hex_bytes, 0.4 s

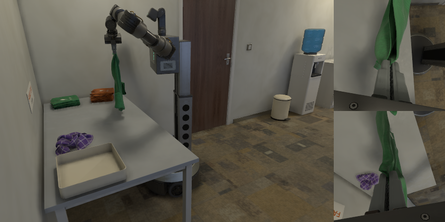R -434 163 1904, 8 92 -39, 98 0 21, 3. L -376 164 1630, -8 91 40, 98 0 20, 2. Base. Camera 1454, -1 36 93, 100 2 0

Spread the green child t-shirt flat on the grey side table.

8B37BF7C98377D48F3FFF8BC5FD86D8B4824991FB2800800800
